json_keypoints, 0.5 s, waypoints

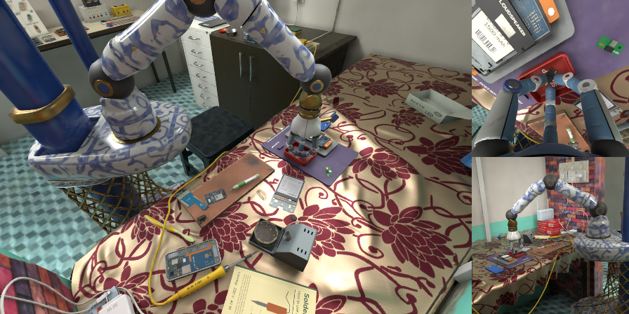R 602 -83 33, 1 1 -100, -35 -94 -1, 14, tips 0 -15 147, 13 7 146, -13 8 147. Base. Camera 385 -590 541, 0 71 -71, 100 -6 -6
{"arm": {"points": [601.2, -83.9, 153.2, 607.9, -66.6, 33.4, 596.0, -98.8, 33.0], "thumb": [0.0, -14.8, 146.8], "index": [13.2, 7.4, 146.5], "middle": [-13.2, 8.0, 146.6]}, "base": [0.0, 0.0, 0.000]}

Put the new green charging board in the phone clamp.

{"arm": {"points": [608.9, -91.5, 183.2, 620.2, -76.7, 63.4, 599.9, -104.3, 62.9], "thumb": [0.0, -14.6, 146.7], "index": [12.9, 7.8, 146.5], "middle": [-13.5, 8.3, 146.5]}, "base": [0.2, 0.1, 0.000]}
